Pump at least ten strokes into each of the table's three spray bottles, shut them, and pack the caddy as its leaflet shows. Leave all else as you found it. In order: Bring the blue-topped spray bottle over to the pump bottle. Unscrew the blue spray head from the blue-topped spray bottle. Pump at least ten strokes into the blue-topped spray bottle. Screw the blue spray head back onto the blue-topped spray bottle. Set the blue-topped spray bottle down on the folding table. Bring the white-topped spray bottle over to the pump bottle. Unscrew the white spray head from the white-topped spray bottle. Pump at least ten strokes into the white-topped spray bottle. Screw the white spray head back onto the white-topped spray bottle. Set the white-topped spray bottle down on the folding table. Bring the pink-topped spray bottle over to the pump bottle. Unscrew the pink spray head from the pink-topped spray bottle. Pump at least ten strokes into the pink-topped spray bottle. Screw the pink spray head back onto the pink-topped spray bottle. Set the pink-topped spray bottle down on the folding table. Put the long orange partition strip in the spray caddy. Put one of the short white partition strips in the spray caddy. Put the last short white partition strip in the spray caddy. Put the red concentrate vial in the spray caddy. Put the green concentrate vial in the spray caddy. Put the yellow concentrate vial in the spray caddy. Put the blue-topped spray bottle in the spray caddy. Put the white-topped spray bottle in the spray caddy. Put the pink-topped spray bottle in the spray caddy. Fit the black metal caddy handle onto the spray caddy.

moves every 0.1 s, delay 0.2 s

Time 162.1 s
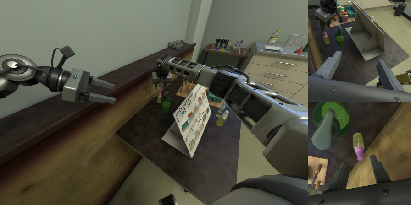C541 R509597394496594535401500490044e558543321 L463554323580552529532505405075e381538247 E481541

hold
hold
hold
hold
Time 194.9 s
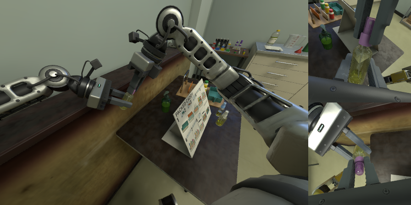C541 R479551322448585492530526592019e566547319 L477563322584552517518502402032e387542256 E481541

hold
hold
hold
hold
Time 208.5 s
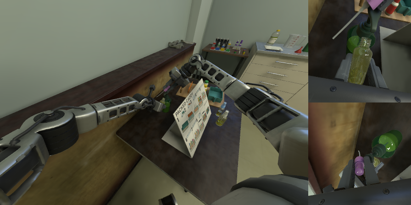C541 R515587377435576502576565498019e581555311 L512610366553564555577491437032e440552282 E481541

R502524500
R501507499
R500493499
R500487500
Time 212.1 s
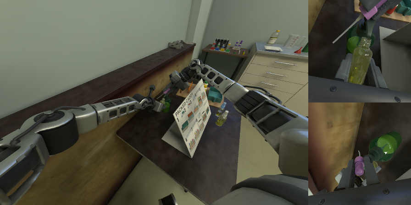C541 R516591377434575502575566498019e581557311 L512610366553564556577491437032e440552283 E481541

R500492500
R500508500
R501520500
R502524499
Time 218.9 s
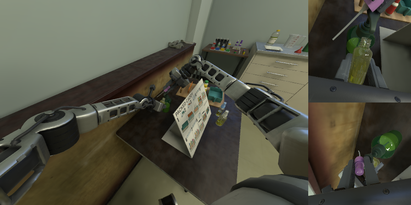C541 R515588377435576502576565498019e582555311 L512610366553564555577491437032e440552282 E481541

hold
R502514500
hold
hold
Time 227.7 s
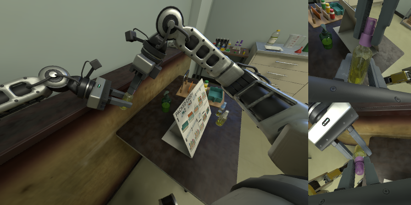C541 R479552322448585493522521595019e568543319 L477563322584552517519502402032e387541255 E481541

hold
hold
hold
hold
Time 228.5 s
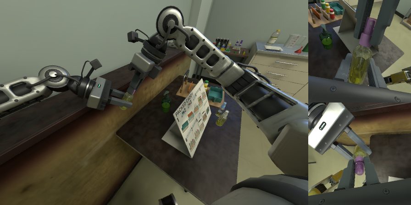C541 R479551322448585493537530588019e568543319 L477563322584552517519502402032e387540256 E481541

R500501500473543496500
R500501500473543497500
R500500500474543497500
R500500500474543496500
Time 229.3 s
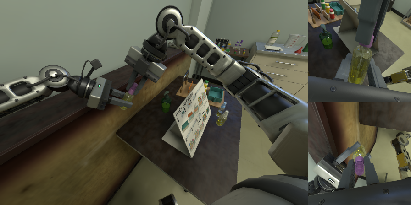C541 R479552322449585492579544458019e569542319 L477563322583552517519502402032e387540256 E481541

R500500500474543496500
R500501500474543496500
R500501500474543496500
R500501500474543496500
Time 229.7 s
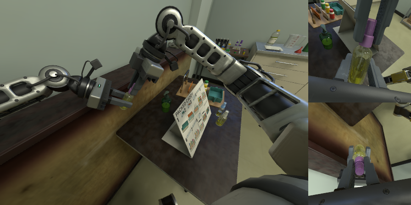C541 R479552322449585492535513407019e569541319 L477563322583552517519503402032e387540256 E481541

R500500500474543496500
R500500500474544496500
R500501500474544496500
R500501500474543496500
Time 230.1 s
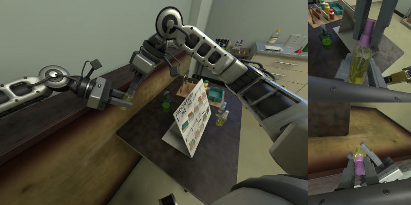C541 R479552322448585492471474408019e570540319 L477563322584552517519503402032e387540256 E481541

R501501500474543496500
R500501500474543496500
R500501500474543496500
R500500500474543495500
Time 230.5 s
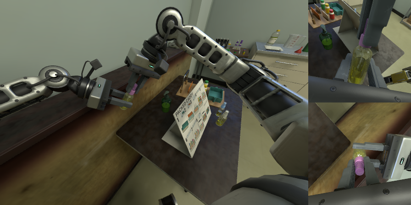C541 R479552322448585492423449461019e571539319 L477563322584552517519503402032e387541256 E481541

R500500500474543495500
R500501500474543496500
R500501500474543496500
R501501500474542496500
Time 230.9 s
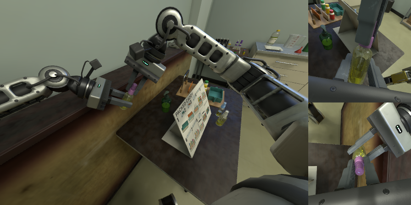C541 R479552322448585492419454536019e571538319 L477563322584552517519503402032e387541256 E481541

R500501500475540496500
R500500500478535496500
R500500500487521497500
hold
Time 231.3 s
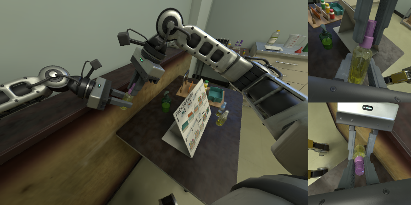C541 R479552322448585492458482589019e572537319 L477563322584552517519502402032e387541256 E481541

hold
hold
hold
R500501499500500500513
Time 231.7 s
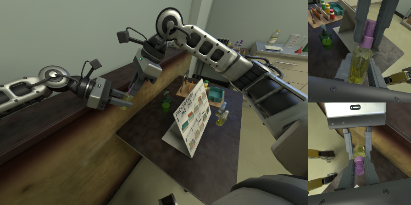C541 R479552322448585493469489594019e572537319 L477563322584552518519502402032e387541256 E481541

hold
R500500500
hold
R500500500500499499500
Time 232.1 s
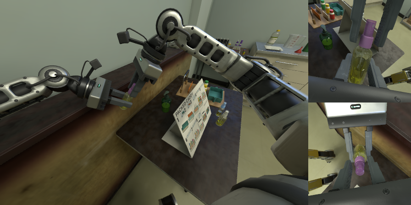C541 R479552322448585493469489594032e572537319 L477563322584552517519503402032e387541256 E481541

R500500500507489500500
R500500500516474503500
R500500500522463504500
R500500500525458504500
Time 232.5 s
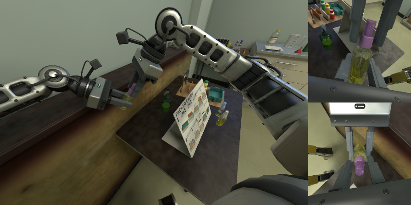C541 R479552322449585493457482589032e571537319 L477563322584552517519503402032e387541256 E481541

R500500500527456504500
R500500500527456504500
R500500500527456503500
R500500500527456503500
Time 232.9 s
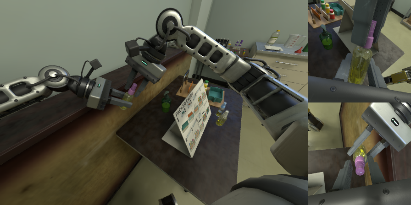C541 R479552322448585492418453534032e571538319 L477563322584552517519503402032e387541256 E481541

R500500500527455504500
R500499500527455504500
R500500500527456504500
R500500500527456504500
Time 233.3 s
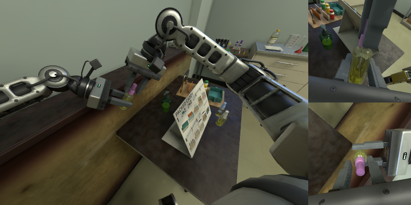C541 R479552322449585492425451457032e570539319 L477563322584552517519503402032e387541256 E481541

R500500500527456504500
R500500500527455504500
R500500500527455504500
R500500500526456504500
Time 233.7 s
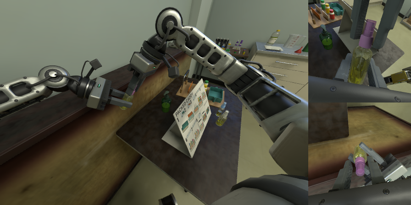C541 R479552322448585493476477406032e570540319 L477563322584552517519503402032e387541256 E481541

R500500500526456504500
R500500500527456504500
R500500500527456504500
R500500500527455504500
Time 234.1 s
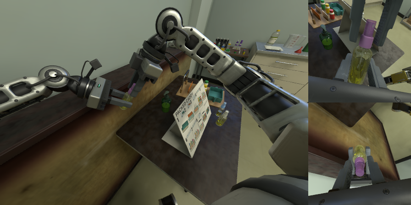C541 R479552322448585492542517411032e569541319 L477563322584552517519503402032e387541256 E481541

R500500500527455504500
R500500500527456504500
R500500500526458503500
R500500500523462503500
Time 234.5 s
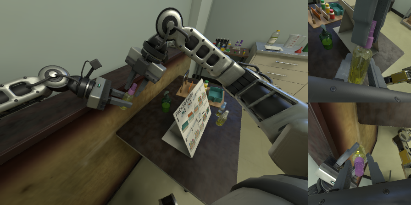C541 R479552322448585492583547469032e569542319 L477563322584552517519503402032e387541256 E481541

R500500500516474502500
R500500500507489501500
hold
hold
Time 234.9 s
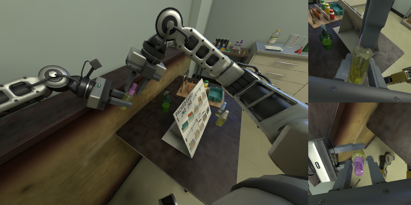C541 R479552322449585493582552524032e568543319 L477563322584552517519503402032e387541256 E481541

hold
hold
R500500499499500500468
hold
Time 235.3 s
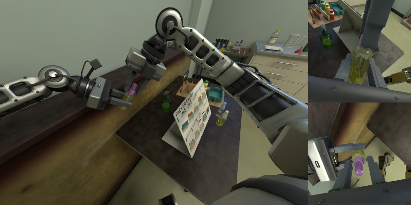C541 R479552322448585493582552524032e568543319 L477563322584552517519503402032e387541256 E481541

R500500500500500500500
hold
R500500500499503500500
R500500500491516499500
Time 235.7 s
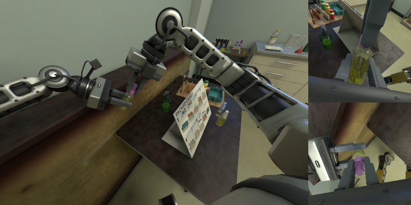C541 R479552322448585492582552524019e568543319 L477563322584552517519503402032e387541256 E481541

R500501500482530497500
R500501500476539496500
R500501500474543496500
R500500500474544496500
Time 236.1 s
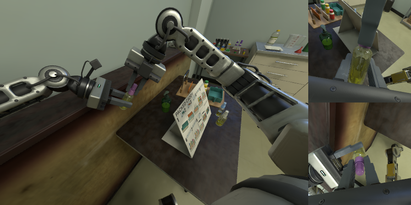C541 R479552322448585492585551488019e568543319 L477563322584552517519503402032e387541256 E481541

R500500500474544496500
R500501500473544496500
R500501500473545495500
R500501501473545495500
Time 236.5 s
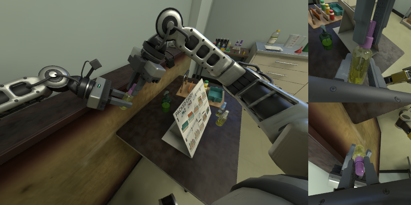C541 R479552322448585492556527422019e569542319 L477563322584552517518503402032e387541256 E481541

R500501500474545495500
R500501500474545495500
R500500500474544496500
R500501500473544496500
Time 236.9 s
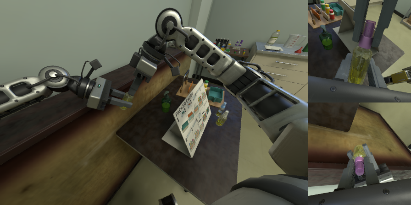C541 R479552322448585492493486401019e569541319 L477563322584552517518503402032e387541256 E481541

R500501500473545495500
R500501500474545495500
R500501500474545495500
R500501500474544495500
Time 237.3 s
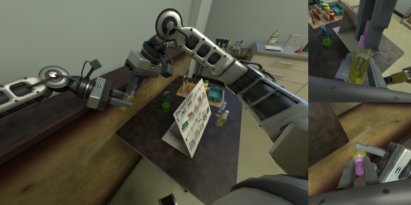C541 R478552322448585492435454440019e570541319 L477563322584551517518503402032e387541256 E481541

R500501500473544495500
R500501500473545495500
R500501500473545495500
R500501500473545495500
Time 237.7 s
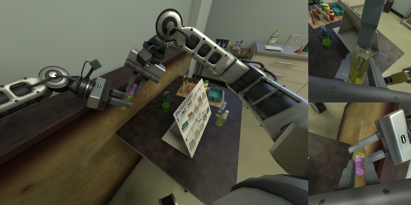C541 R478552322448585492415449514019e570540319 L477563322584551517519503402032e387541256 E481541

R500501500473544495500
R500500500474542496500
R500500500477537497500
R500500500486523498500
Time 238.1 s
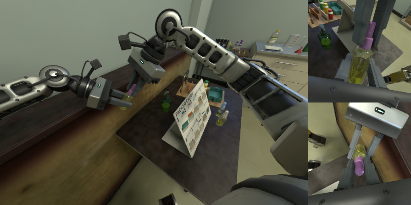C541 R478553322448585492445473579020e571539319 L477563322584552516518502402032e387541256 E481541

hold
hold
hold
hold
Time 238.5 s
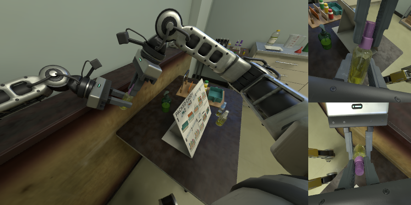C541 R478552322448585492467489594019e571538319 L477563322584552516518502402032e387541256 E481541

hold
hold
hold
L500500501501499500540
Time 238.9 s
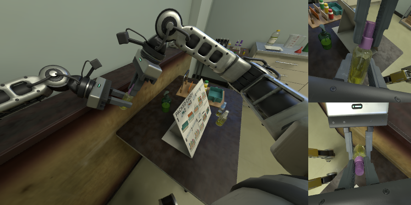C541 R479552322448585492467489594019e571538319 L477563322584552516518502402032e387541256 E481541

L500500501501499500540
L500500500500499501526
hold
R500500500
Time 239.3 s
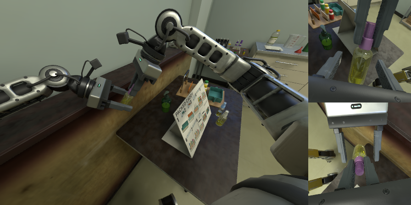C541 R478553322448585492468489594019e571538319 L477563322584552517518502402076e387541256 E481541

hold
hold
hold
hold
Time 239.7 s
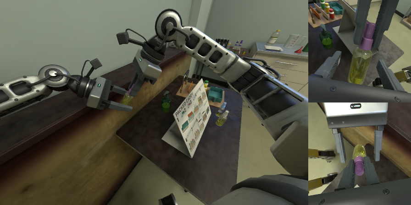C541 R478553322448585492468489594019e571538319 L477563322583553517519502402076e387540256 E481541

hold
hold
hold
hold
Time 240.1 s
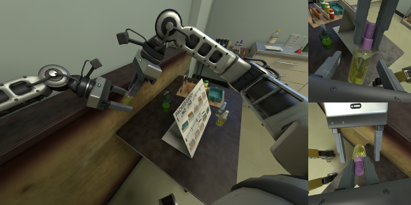C541 R478553322448585492468489594019e571538319 L477563322583552517519502402076e387540256 E481541

hold
L492496499
L484490497
L476485495
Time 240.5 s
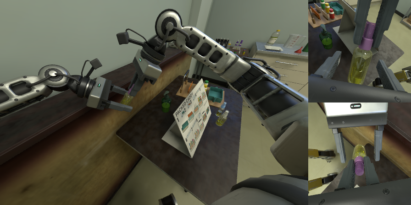C541 R478553322448585492468489594019e571538319 L477563322583553517519502402076e387540256 E481541

R500499500 L473483494
R504494500503495499500 L475484495
R510488500506490499500 L481488496
R520486501509485498500 L490493498
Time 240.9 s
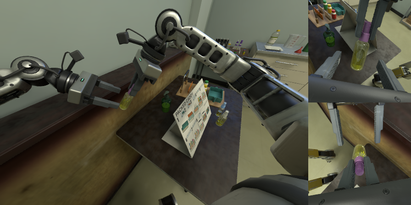C541 R479552322449585492467489594019e571538319 L466556320583553517519502402076e383538250 E481541

R528489502512481498500
R533493503512478498500
R536497503512478498500
R538500503512478498500
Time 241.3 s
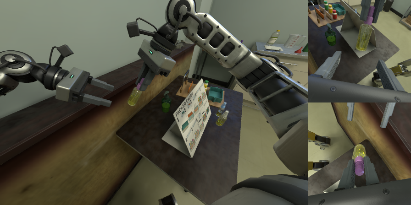C541 R488547323452588493445476580019e575535318 L462554319583553517519502402076e381537248 E481541

R539501502511478497500
R539500503511478497500
R538500503511478497500
R538501503510477497500
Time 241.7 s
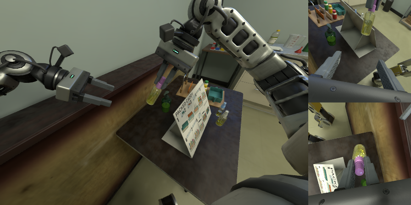C541 R505547324458590494421467552019e586535313 L462554319583553517519502402076e381537248 E481541

R538501503510477497500
R539500503509477497500
R539500502509477497500
R538500503509477497500
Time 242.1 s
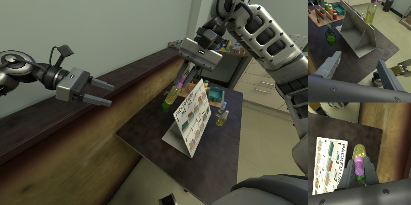C541 R522547325463593495408465516019e597535306 L462554319583552517519502402076e381537248 E481541

R538501503509477497500
R539500503508477497500
R539500503508476497500
R538500503508476497500
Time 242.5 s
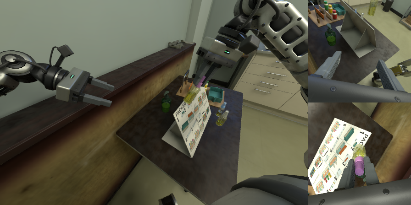C541 R539547326469595495407469479019e606535297 L462554319583552517519502402076e381537248 E481541

R538501502507476497500
R537503503507476497500
R534507503507476497500
R529513502506476496500
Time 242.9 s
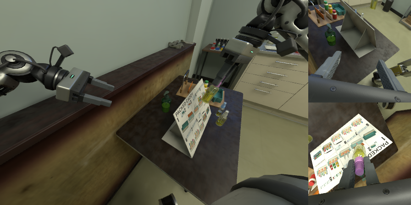C541 R557547328475597496420477444019e613533288 L462554319583552517519502402076e381537248 E481541

R525518502506476496500
R521524502506476497500
R518530501505476497500
R516533501504476497500
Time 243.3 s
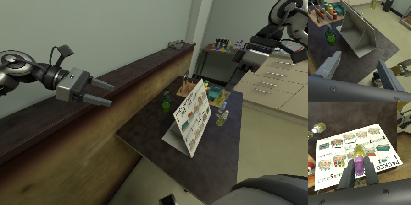C541 R569554329481598497445487417019e618530279 L462554319583552517519502402076e381537248 E481541

R514535501504475496500
R513535501504475496500
R513535501504476497500
R513535501504476497500
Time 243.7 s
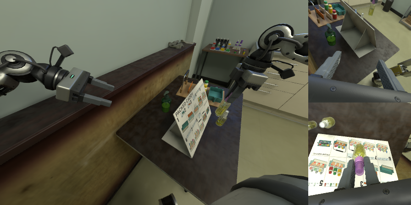C541 R576569329487599497479495402019e621527271 L462554319583553517519502402076e381537248 E481541

R514535501503475497500
R514535501503475496500
R514535501502476496500
R513535500502476496500
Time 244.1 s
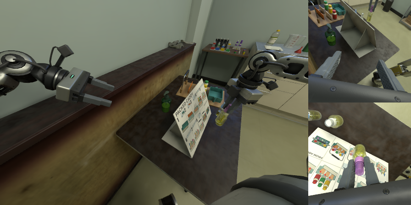C541 R582585330493600498516500401019e622525268 L462554319583553517519502402076e381537248 E481541

R512535501502476497500
R510531501501481497500
R507525500500487498500
R504519500500493499500
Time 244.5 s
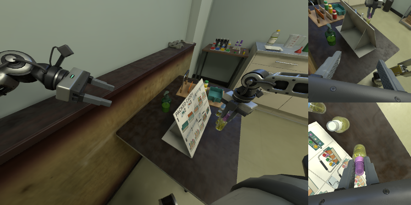C541 R587601330498600500550501413019e622525269 L462554319583553517519502402076e381537248 E481541

R502515500
R500512500
R499511500
R500507500
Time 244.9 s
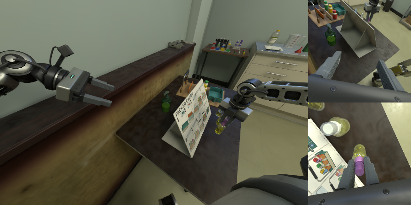C541 R589609330500600500558500418019e621527271 L462554319583553517519502402076e381537248 E481541

hold
R500501500
hold
hold
